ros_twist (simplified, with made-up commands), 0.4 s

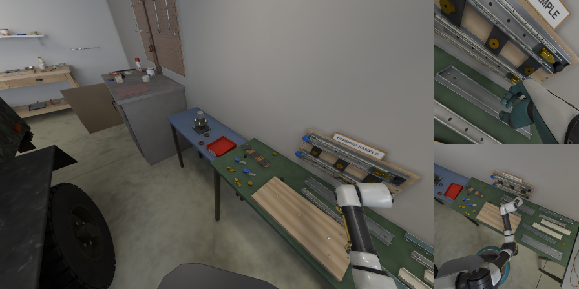R 520 -495 92, 6 -6 -100, 71 -70 9, 11, tips 15 34 125, 24 60 125, 6 60 126, -10 40 66, -21 39 60. Base. Camera 76 14 698, 75 16 -64, 20 -98 0

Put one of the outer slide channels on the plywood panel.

twist: {linear: {x: 0.019, y: -0.001, z: -0.017}, angular: {x: 0.00, y: 0.00, z: 0.00}}
gripper: {position: 0.011}
thumb: {thumb_x: 0.000, thumb_y: 0.000, thumb_z: 0.000}
index: {index_x: 0.000, index_y: 0.000, index_z: 0.000}
middle: {middle_x: 0.000, middle_y: 0.000, middle_z: 0.000}
ring: {ring_x: 0.000, ring_y: 0.000, ring_z: 0.000}
little: {little_x: 0.000, little_y: 0.000, little_z: 0.000}
cmd_vel: {linear: {x: 0.000, y: -0.001}, angular: {z: -0.001}}
